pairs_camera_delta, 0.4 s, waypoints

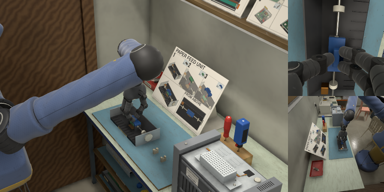R -46 95 1991, -4 86 51, -86 24 -46, 6, tips 0 -14 175, 15 14 177, -15 14 177. Camera 1971, 0 -85 -53

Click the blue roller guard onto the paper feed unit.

position x=+0 y=-3 z=-2 rotation rx=-0.1 ry=+0.0 rz=+0.1 grip=-6 thumb thumb_x=+0 thumb_y=+6 thumb_z=-3 index index_x=+0 index_y=-5 index_z=-2 middle middle_x=+0 middle_y=-5 middle_z=-2
